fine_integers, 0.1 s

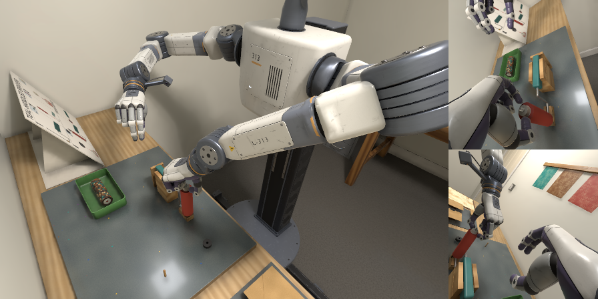R 501 -121 229, 29 50 -82, 41 71 57, 46, tips 15 16 125, 24 77 126, 7 77 126, -10 40 66, -22 39 59. L 476 63 141, 0 0 -100, -42 91 0, 15, tips 17 -26 106, 17 -68 107, 6 -44 67, -10 -41 58, -22 -41 52. Base. Camera 705 472 647, -52 -59 -62, -77 64 4
50128,-12076,22897,7420,27585,8694,4565,1479,1645,12457,2361,7698,12555,668,7720,12569,-1009,4048,6598,-2162,3937,5929,47623,6259,14078,6759,-30649,19,1472,1722,-2601,10621,1742,-6785,10686,648,-4361,6671,-1007,-4088,5799,-2192,-4092,5221,0,0,0

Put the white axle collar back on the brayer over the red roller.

50143,-12058,22895,7419,27586,8692,4575,1487,1628,12451,2357,7690,12555,671,7723,12570,-1013,4052,6549,-2136,3926,5843,47629,6299,13996,6753,-30651,15,2003,1718,-2240,10783,1642,-7085,10786,648,-4361,7271,-1007,-3988,6099,-2092,-3892,5621,0,-9,1
